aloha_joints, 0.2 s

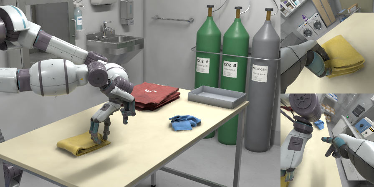R joints 100 14 -78 63 84 -57 -18, 883 122 155, 0 0 -100, 47 89 0, 0, tips 74 104 111, 24 73 157, 8 54 93. L joints 80 39 -63 81 99 -69 -63, 747 133 37, 0 -5 -100, 4 100 -5, 34, tips 21 -30 154, 30 -85 155, 6 -86 155. Torso joints 471. Base. Camera 1885 -1125 764, -56 77 -29, 81 59 0
[1.401, 0.686, -1.105, 1.416, 1.731, -1.203, -1.103, 0.29, 0.021, -0.030, 0.154, 0.030, -0.085, 0.155, 0.006, -0.086, 0.155, 1.753, 0.241, -1.354, 1.101, 1.474, -0.986, -0.309, 0.00, 0.074, 0.104, 0.111, 0.024, 0.073, 0.157, 0.008, 0.054, 0.093, 0.471, 0.000, 0.000, 0.000]

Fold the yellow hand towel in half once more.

[1.402, 0.682, -1.106, 1.416, 1.727, -1.201, -1.099, 0.20, 0.021, -0.035, 0.154, 0.030, -0.078, 0.155, 0.006, -0.081, 0.155, 1.753, 0.241, -1.354, 1.101, 1.475, -0.986, -0.309, 0.00, 0.036, 0.053, 0.097, 0.023, 0.073, 0.156, 0.008, 0.054, 0.093, 0.471, 0.000, 0.000, 0.000]
